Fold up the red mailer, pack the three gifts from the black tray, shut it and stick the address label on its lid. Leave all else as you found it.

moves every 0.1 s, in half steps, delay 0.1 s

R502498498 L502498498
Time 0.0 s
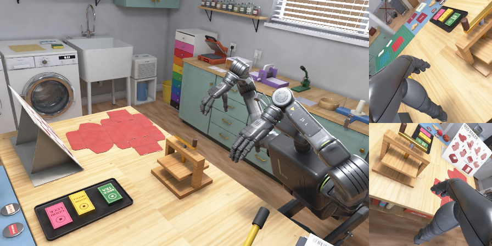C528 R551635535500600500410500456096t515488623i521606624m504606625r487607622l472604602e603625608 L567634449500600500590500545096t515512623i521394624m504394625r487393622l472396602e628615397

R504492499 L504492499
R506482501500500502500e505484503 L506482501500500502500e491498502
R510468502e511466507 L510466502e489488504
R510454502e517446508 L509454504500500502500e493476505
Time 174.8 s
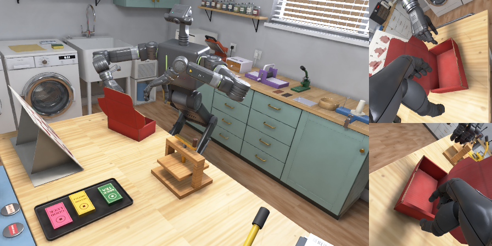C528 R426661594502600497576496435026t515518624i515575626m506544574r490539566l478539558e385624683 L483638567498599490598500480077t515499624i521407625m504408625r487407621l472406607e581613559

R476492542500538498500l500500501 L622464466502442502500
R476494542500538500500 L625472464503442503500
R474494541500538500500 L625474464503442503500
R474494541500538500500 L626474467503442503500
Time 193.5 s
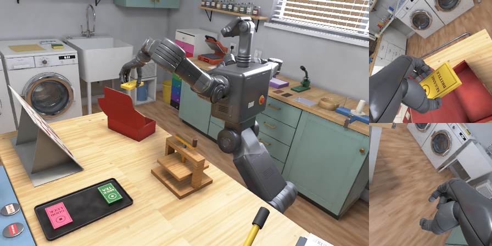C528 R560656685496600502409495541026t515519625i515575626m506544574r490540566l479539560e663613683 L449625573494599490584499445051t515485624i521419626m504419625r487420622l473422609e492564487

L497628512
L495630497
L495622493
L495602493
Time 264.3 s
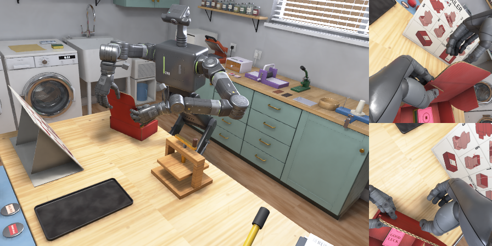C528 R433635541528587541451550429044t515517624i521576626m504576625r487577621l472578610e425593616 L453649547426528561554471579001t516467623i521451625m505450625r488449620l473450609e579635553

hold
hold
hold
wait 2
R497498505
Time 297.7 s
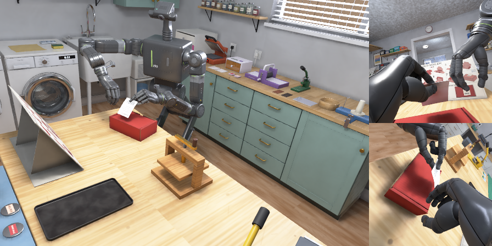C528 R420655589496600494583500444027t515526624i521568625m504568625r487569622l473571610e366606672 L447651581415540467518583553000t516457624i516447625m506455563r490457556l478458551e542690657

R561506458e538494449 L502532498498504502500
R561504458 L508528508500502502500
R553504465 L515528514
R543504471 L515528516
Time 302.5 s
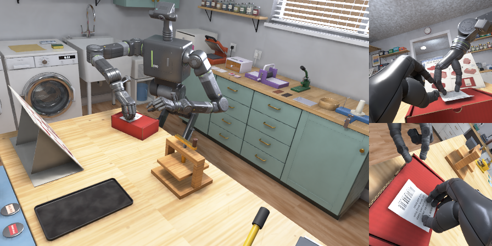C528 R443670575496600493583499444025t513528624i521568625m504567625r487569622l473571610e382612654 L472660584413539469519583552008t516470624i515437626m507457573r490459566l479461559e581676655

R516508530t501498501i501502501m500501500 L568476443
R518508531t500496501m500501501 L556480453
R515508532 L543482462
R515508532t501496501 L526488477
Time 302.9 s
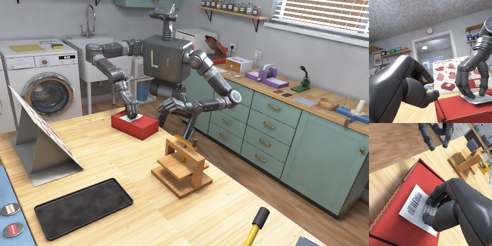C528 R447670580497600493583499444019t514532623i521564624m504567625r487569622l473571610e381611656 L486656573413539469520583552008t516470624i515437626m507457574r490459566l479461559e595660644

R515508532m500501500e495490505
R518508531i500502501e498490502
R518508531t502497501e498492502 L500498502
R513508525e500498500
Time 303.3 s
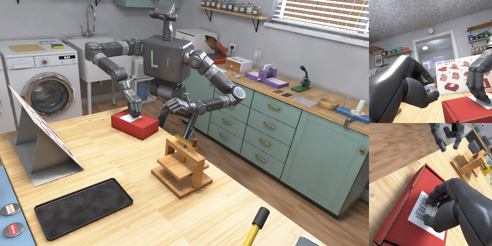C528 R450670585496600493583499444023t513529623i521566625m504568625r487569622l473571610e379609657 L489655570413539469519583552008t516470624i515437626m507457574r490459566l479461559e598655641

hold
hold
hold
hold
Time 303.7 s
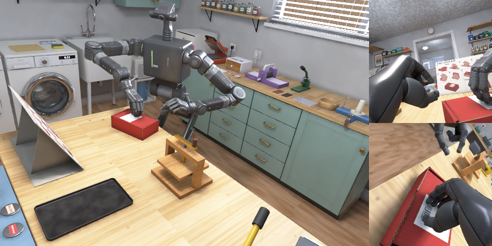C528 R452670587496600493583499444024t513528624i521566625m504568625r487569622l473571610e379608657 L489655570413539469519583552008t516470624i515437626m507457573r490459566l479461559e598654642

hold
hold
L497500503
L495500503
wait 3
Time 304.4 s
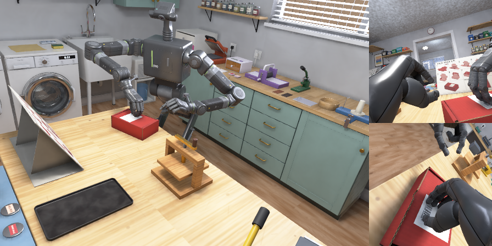C528 R452670587496600493583499444024t513528624i521566625m504568625r487569622l473571610e379608657 L489655570413539469519583552008t516470624i515437626m507457574r490459566l479461559e598655642

R498496502502498500500
R493484494502496500500
R480478471
R464478449t501498500i500501500
R455490437
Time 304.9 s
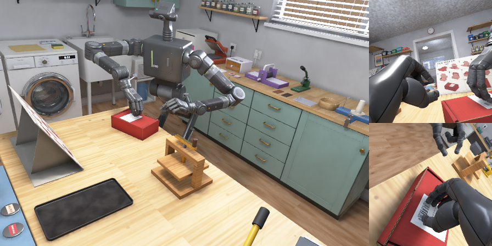C528 R451668585496600494584500445025t515527624i521567625m504568625r487569622l473571610e380608656 L489655570413539469519583552008t516470624i515437626m507457574r490459566l479461559e598655642

R457500437
R466510451e520514484
R478516471
R489516487
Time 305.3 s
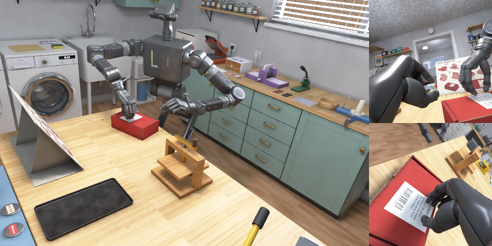C528 R443668573497600495584500445028t515526624i521568625m504568625r487569622l473571610e384612653 L489655570414540469519583552008t516470624i515437626m507457574r490459566l479461559e598655642

R495514497
R496514501t499500500
R496516501
Ri500501500
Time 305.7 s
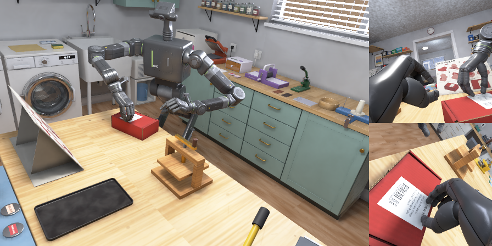C528 R442669571497600494584500445028t516525624i521568625m504568625r487569622l473571610e385613652 L489655570413539469519583552008t516470624i515437626m507457574r490459566l479461559e598655642

hold
hold
R498484502t498493500i500508500m500507500r500506500l500506500 L507496495t499506500i500494500
R492454507t498486500i500516500m500512500r500512500l500511500 L516492493t499511500i500489500
R478422526t499481500i500521500m500516500r500514500l500515500 L525490489t500516500i500484500
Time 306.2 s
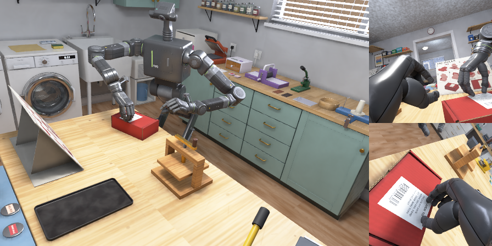C528 R441668571496600495584500445035t515522624i521572625m504572625r487572622l473575610e385613652 L490655570414539469519583552013t515473624i515434626m507457574r490459566l479461559e598655642

R459414554t500488500i500511500r500511500e448450548 L530488492t500517500i500483500m500500501
R439430583t501495500i500503500l500505499e431456571 L535486491
R425450598t501500500i500498500e423472589 L537484490
R418470603e425488600 L534486487
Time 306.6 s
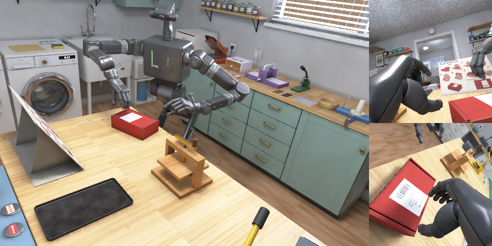C528 R433654582496600494584500445064t515507624i521587625m504585625r487586622l473588609e376604660 L496652567413539469519583552040t515491624i515415626m507457574r490459566l479461559e603646640

R418474601e431494606 L532488487
R423474598e445492600 L529490488
R431476591 L526492492
R445480574 L520492494
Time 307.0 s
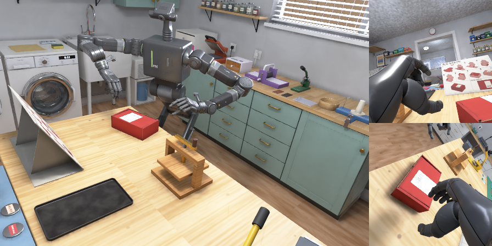C528 R417649600496600493584500445063t515508624i521586625m504585625r487586622l472588609e362602680 L503651565413539469519583552041t515492624i515415626m507457575r490459566l479461559e607637639

R457486556 L515492495
R475492531
L504496499
hold
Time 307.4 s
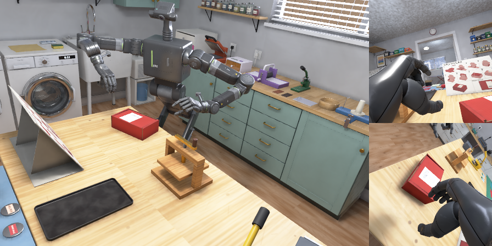C528 R410646610496600494584500445063t515508624i521586625m504585625r487586622l472588609e357603693 L505650564414539469519583552041t515492624i515415626m507457575r490459566l479461559e608632638

hold
hold
hold
hold
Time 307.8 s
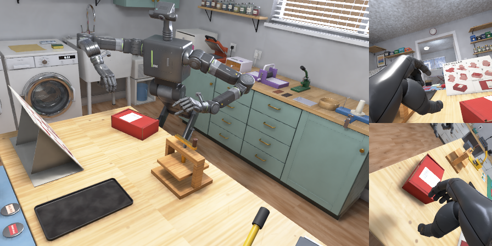C528 R410647609496600494584500445063t515508624i521586625m504585625r487586622l472588609e357603693 L506650564413539469519583552041t515492624i515415626m507457575r490459566l479461559e608632638

hold
hold
hold
hold
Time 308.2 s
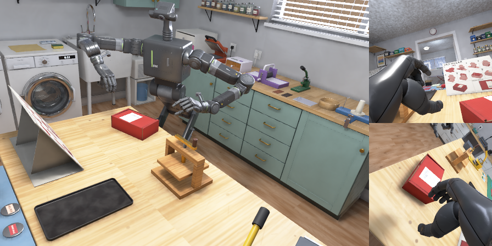C528 R410647609496600494584500445063t515508624i521586625m504585625r487586622l472588609e357603693 L506650564414539469519583552041t515492624i515415626m507457575r490459566l479461559e608632638

hold
hold
hold
hold
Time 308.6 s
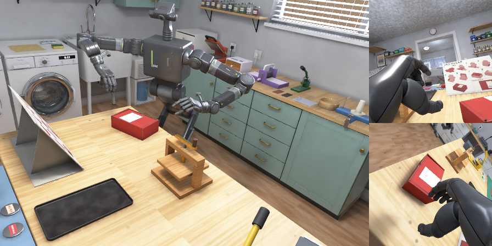C528 R410647609496600494584500445063t515508624i521586625m504585625r487586622l472588609e357603693 L506650564414539469519583552041t515492624i515415626m507457575r490459566l479461559e608632638

done
